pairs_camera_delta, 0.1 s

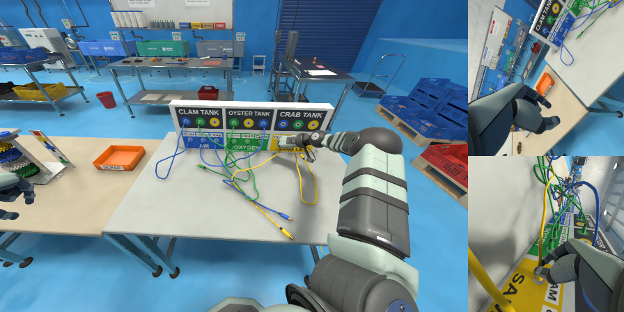R 239 -50 797, -2 9 100, -99 -11 -1, 0, tips 15 32 104, 14 47 105, 6 38 53, -9 36 47. L -438 105 320, -21 74 64, 3 66 -75, 10, tips 12 -23 104, 13 -55 105, 5 -37 63, -8 -34 55. Base. Head -27 41. Camera 1370, 0 -75 -66

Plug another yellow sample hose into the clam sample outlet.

R: position x=+1 y=-11 z=+10 rotation rx=+1.0 ry=+0.5 rz=+0.3 grip=+1 thumb thumb_x=+2 thumb_y=+29 thumb_z=-16 index index_x=+5 index_y=-29 index_z=-17 middle middle_x=+0 middle_y=+0 middle_z=+0 ring ring_x=+0 ring_y=+1 ring_z=-1 | L: position x=+0 y=-1 z=+2 rotation rx=-0.2 ry=+0.0 rz=+0.0 thumb thumb_x=+0 thumb_y=+0 thumb_z=+0 index index_x=+0 index_y=+0 index_z=+0 middle middle_x=+0 middle_y=+0 middle_z=+0 ring ring_x=+0 ring_y=+0 ring_z=+0
